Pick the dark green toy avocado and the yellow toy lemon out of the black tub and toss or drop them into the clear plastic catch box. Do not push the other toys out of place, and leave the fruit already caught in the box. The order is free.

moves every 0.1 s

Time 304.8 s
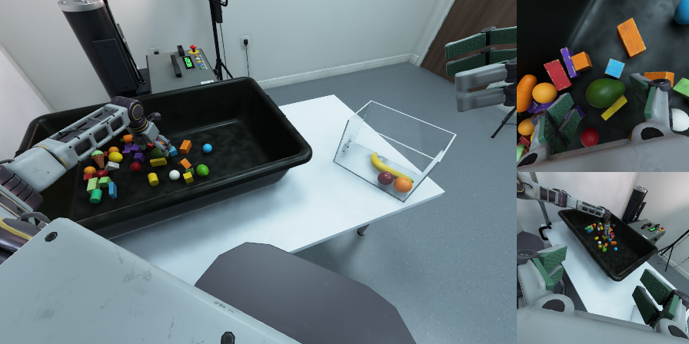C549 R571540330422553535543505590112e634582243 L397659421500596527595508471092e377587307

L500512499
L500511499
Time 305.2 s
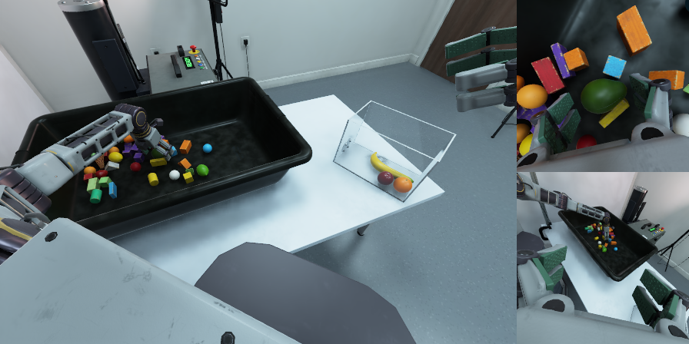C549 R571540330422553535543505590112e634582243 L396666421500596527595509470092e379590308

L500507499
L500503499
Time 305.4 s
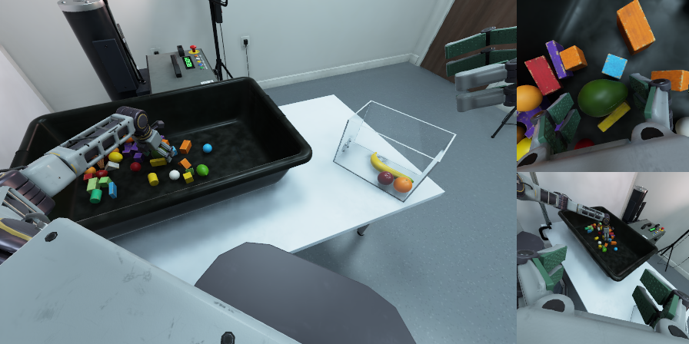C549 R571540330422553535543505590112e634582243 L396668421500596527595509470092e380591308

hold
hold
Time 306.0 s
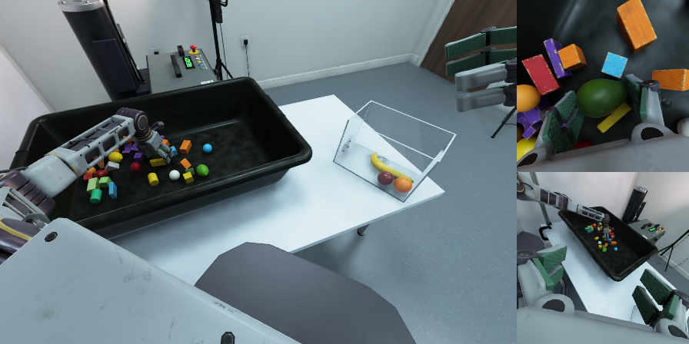C549 R571540330422553535543505590112e634582243 L396668421500596527595509470078e380591308

L501497499
L501492499
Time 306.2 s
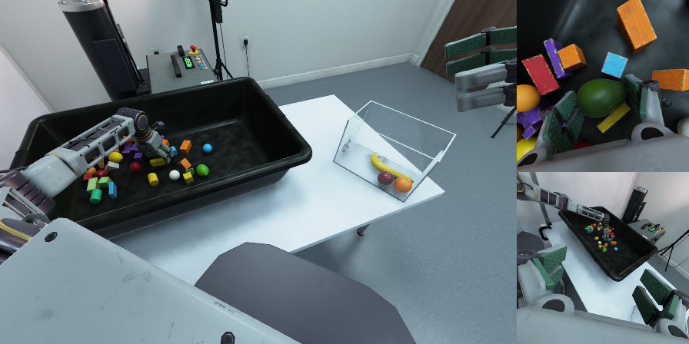C549 R571540330422553535543505590112e634582243 L396668421500596527595509470078e380591308

L500486499
L500478499
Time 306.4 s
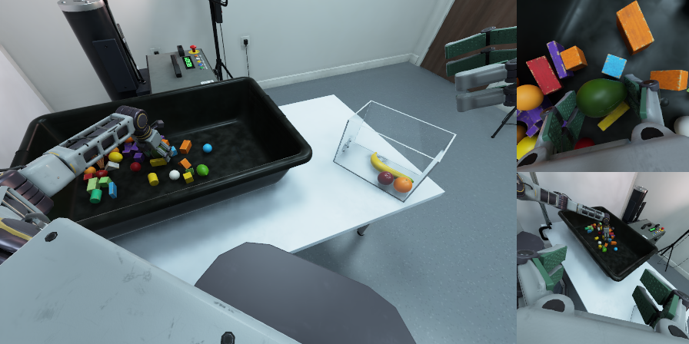C549 R571540330422553534543505590112e634582243 L396666421500596527595509470078e379590307

L501472499
L504467499
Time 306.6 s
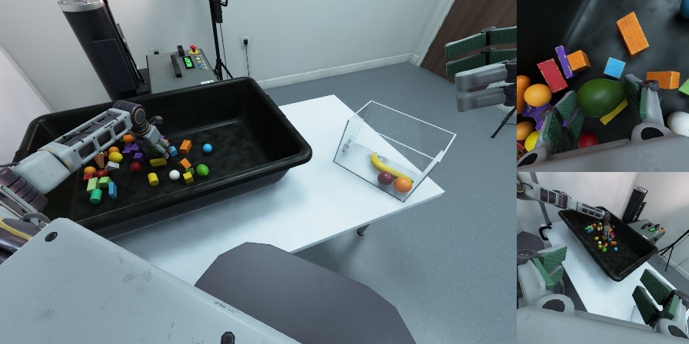C549 R571540330422553534543505590112e634582243 L397660421499596528595509470078e378588307

L508465498
L510469498
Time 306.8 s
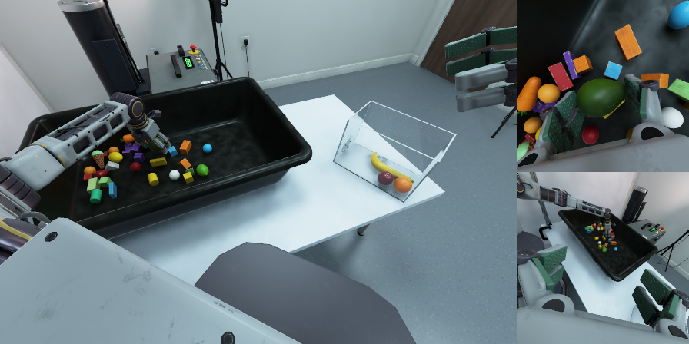C549 R571540330422553534543505590112e634582243 L398653421499596528595509470078e376585307

L509476498
L507484499
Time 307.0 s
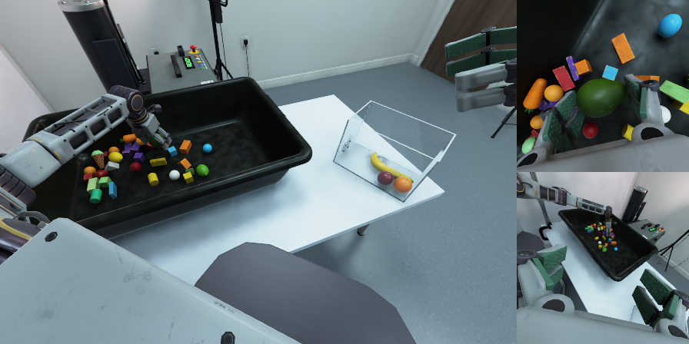C549 R571540330422553534543505590112e634582243 L400648421499596527595509470078e375583307

L505489499
L503493499
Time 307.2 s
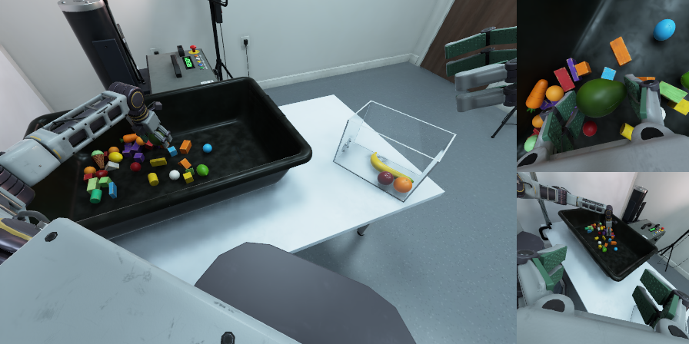C549 R571540330422553534543505590112e634582243 L401647421499596527595509470078e375583307

hold
hold
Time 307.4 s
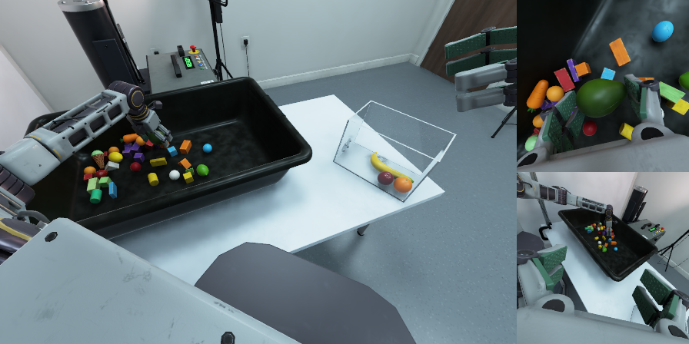C549 R571540330422553534543505590112e634582243 L402646421500596527595509470078e375583307

hold
L507495498501501500500
L516491498501501499500
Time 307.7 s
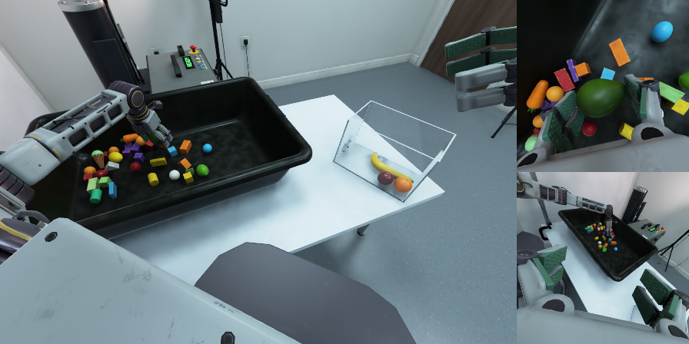C549 R571540330422553534543505590112e634582243 L403645421500596528595509470078e375582307

L528485497501502499500e504500505
L537482497501504498500
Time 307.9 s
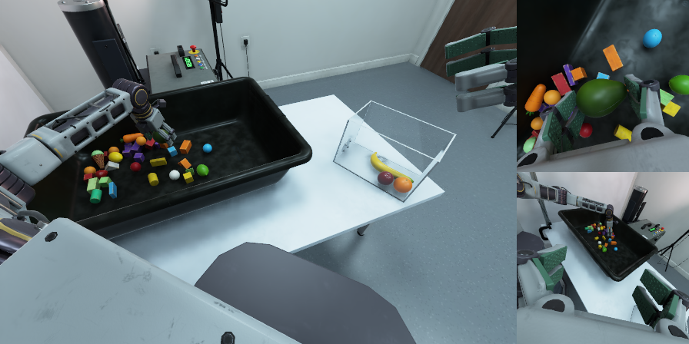C549 R571540330422553534543505590112e634582243 L406644420501596528595508469078e376582308

L544479497501504498500
L548479496501504497500
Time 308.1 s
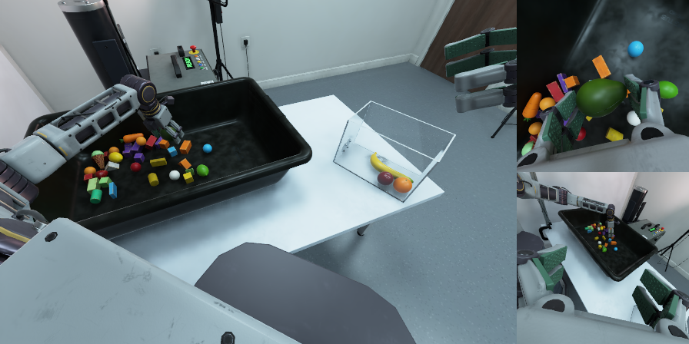C549 R571541330422553534543505590112e634582243 L415640420503596529594508466078e377583309

L550478496502505497500
L549478496502505497500
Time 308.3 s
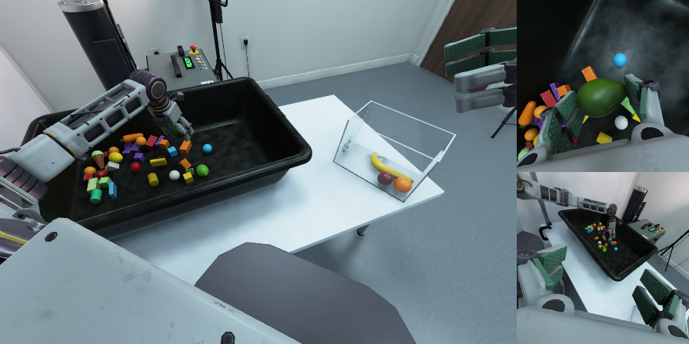C549 R571541330422553534543505590112e634582243 L428635419506595530593506463078e379585311

L549478496501505497500
L549478497502505497500
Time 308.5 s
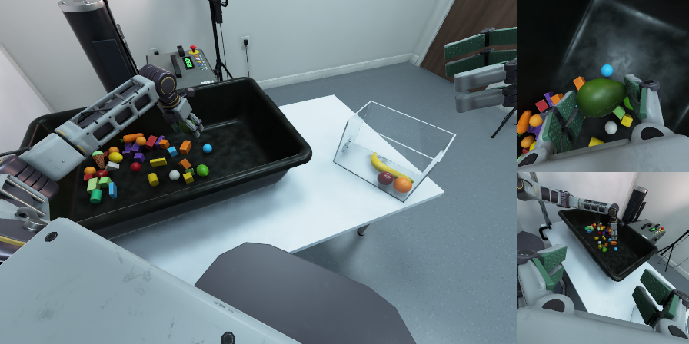C549 R571541330422553534543505590112e634582243 L438630418509595531591504459078e383587314

L550480497502504498500
L551481497502504498500
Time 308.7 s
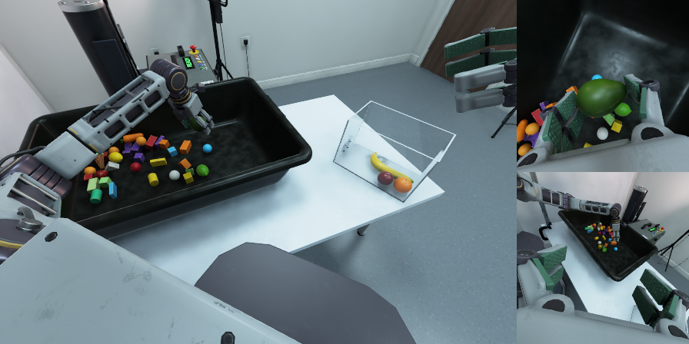C549 R571541330422553534543505590112e634582243 L446627418511594532590504457078e387589317

L550482497502505497500
L550482496502505497500
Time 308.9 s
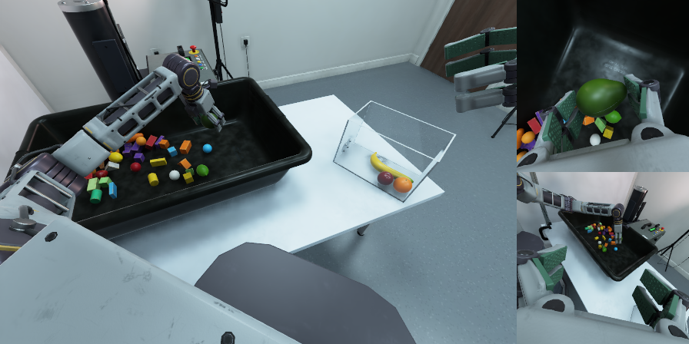C549 R571541330422553534543505590112e634582243 L460622417514593533588503454078e392591320

L551483496502505497500
L551483497502505497500
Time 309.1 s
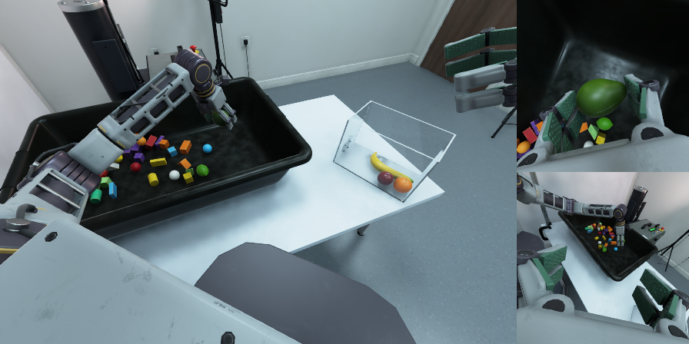C549 R571541330422553534543505590112e634582243 L471619417517593533587502450078e398593323

L551485497502505497500
L551486496503504497500
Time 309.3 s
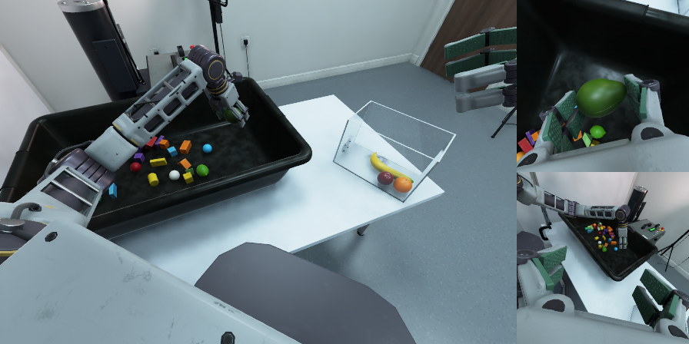C549 R571541330422553535543505590112e634582243 L479617416520592533585501448078e404594327

L552486496503504497500
L552486496503505497500
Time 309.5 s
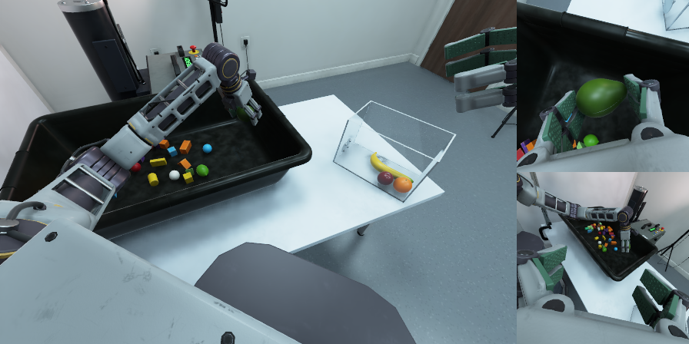C549 R571541330422553534543505590112e634582243 L493613415523591535583500445078e411595329

L552488497503505498500
L551489497503505498500
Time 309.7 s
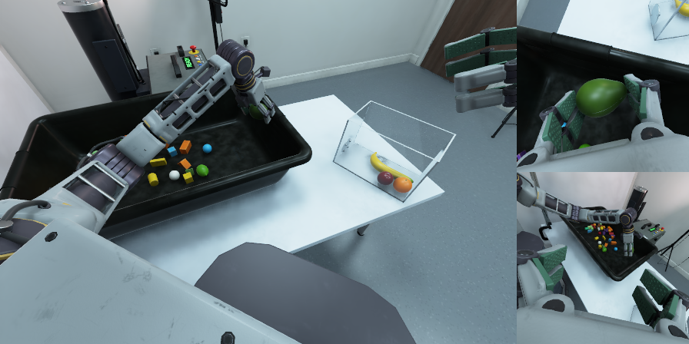C549 R571541330422553535543505590112e634582243 L504611415526590536581500442078e418596332

L552489496503505497500
L552490496503504497500
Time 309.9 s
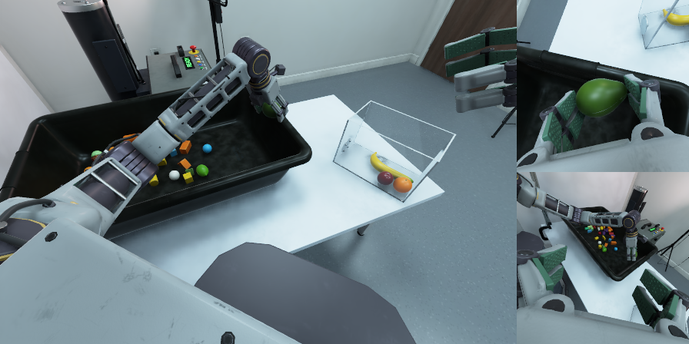C549 R571541330422553535543505590112e633582243 L516609414529589536579499438078e426596334

L552491496503504497500
L552492496503505497500e536493508
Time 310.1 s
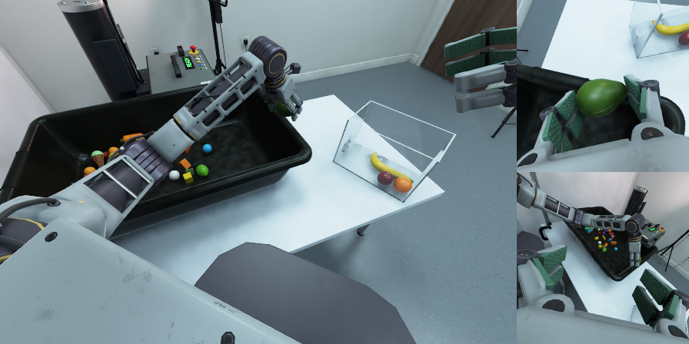C549 R571541330422553535543505590112e633582243 L527608413532587537577499436078e434595336

L552493497503505497500
L552493497503505497500
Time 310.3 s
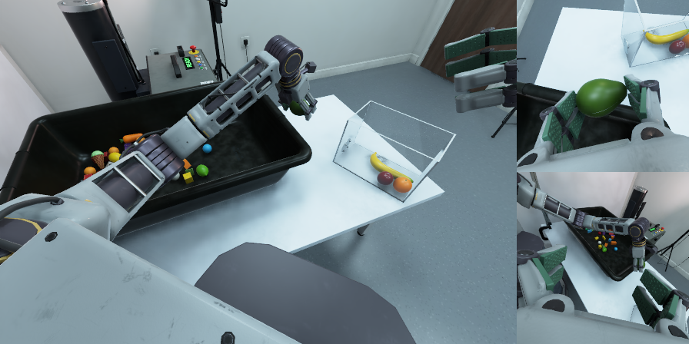C549 R571541330422553535543505590112e633582243 L538606413534586537574499433078e441593337

L552495496503505497500
L551496497503504497500
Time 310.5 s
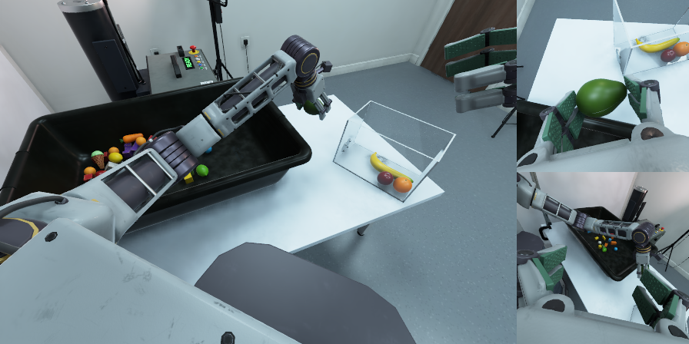C549 R571541330422553535543505590112e633582243 L547606412537585537572499431078e450592338

L552496497504504497500
L552496497504505497500
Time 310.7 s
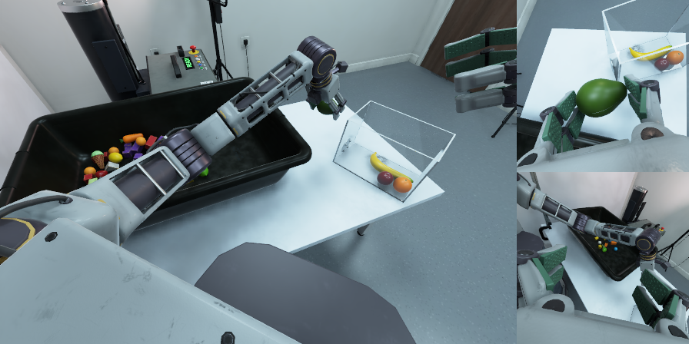C549 R571541330422553535543505590112e633582243 L561605412540583538570499428078e458590338

L551498496503505497500
L549498497503504497500
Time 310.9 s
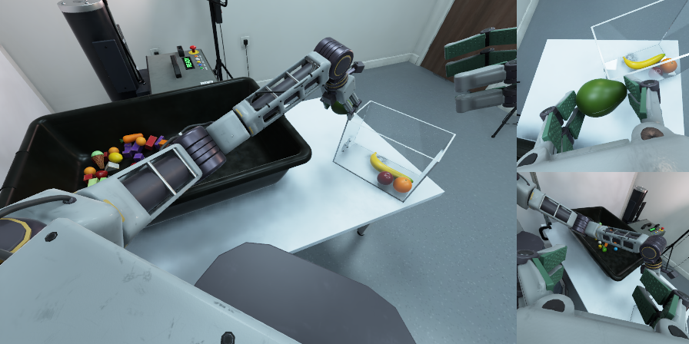C549 R571541330422553535543505590112e633582243 L570605411542582538567499426078e467587337

L545499497503503497500
L538499497503503497500
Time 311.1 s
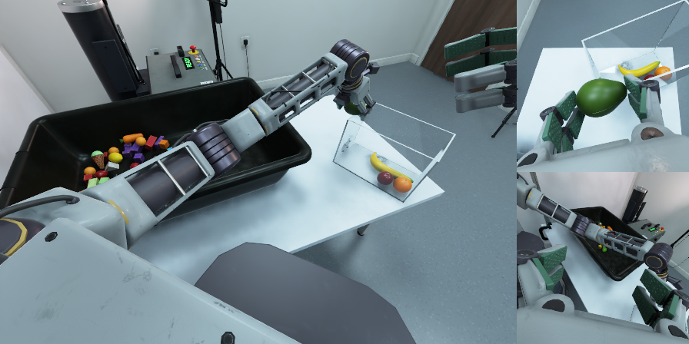C549 R571541330422553535543505590112e633582243 L583605410545581538565500424078e475584335

L526499498
L515498499502502499500
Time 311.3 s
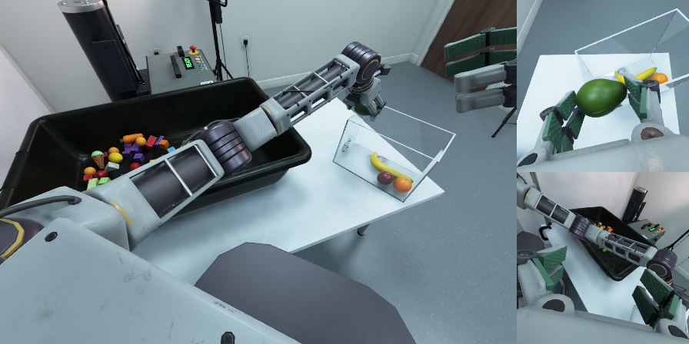C549 R571541330422553535543505590112e633582243 L589605410547580538564500423078e480581333

L506498499
L502498500
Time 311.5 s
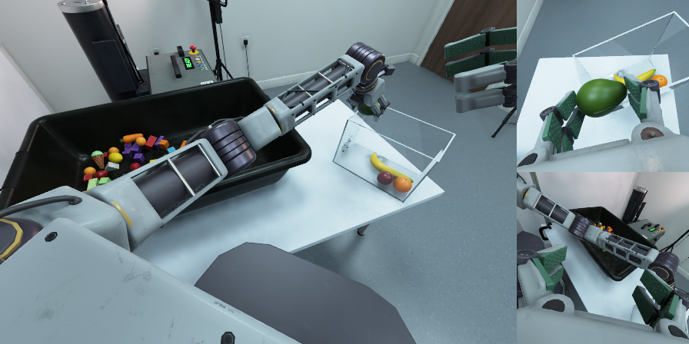C549 R571541330422553535543505590112e633582243 L592605410547579539563501422078e481581333

L500499500500500499500
hold
